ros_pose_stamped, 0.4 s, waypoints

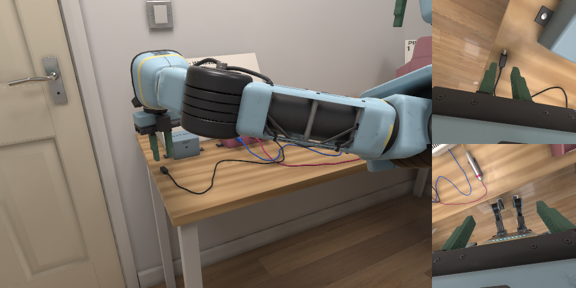R 430 -38 1129, 0 0 -100, 0 -100 0, 110. L 459 660 835, 0 -1 -100, 35 -94 1, 26. Base. Camera -227 654 1132, 91 -18 -38, -22 -97 -5
right_pose: {position: {x: 0.4301, y: -0.0382, z: 1.1292}, orientation: {x: -1.000, y: 0.000, z: -0.001, w: 0.001}}
right_gripper: {position: 0.1100}
left_pose: {position: {x: 0.4593, y: 0.6599, z: 0.8353}, orientation: {x: 0.984, y: 0.179, z: 0.001, w: 0.003}}
left_gripper: {position: 0.0260}
base: {forward: 0.0000, left: 0.0000, turn_left: 0.000}

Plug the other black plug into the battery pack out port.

right_pose: {position: {x: 0.4301, y: -0.0385, z: 1.1292}, orientation: {x: -1.000, y: 0.000, z: -0.001, w: 0.001}}
left_pose: {position: {x: 0.4590, y: 0.6618, z: 0.7985}, orientation: {x: 0.983, y: 0.183, z: 0.002, w: 0.000}}
base: {forward: 0.0002, left: 0.0000, turn_left: 0.000}
